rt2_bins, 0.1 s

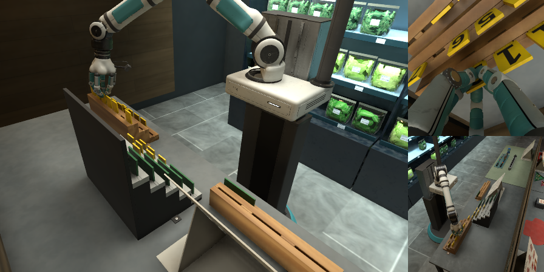R 527 -469 157, 14 0 -99, 99 -1 14, 15, tips 0 -9 148, 11 -3 151, 10 15 148, -10 15 148, -12 -4 148. Base. Camera 925 573 627, -58 -61 -55, -74 68 3

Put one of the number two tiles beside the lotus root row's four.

0 128 128 131 128 128 128 255 128 127 128 128 128 128 128 128 128 128 128 128 128 128 128 128 128 128
